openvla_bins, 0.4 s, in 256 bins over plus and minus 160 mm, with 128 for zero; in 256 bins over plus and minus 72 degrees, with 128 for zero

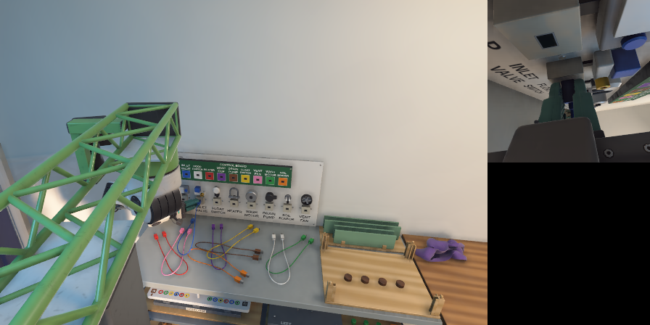R -244 207 1533, 82 -24 52, 0 -91 -42, 15. Base. Camera 930, 0 -91 -42

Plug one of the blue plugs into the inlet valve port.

128 127 128 128 128 128 81 128 128 128
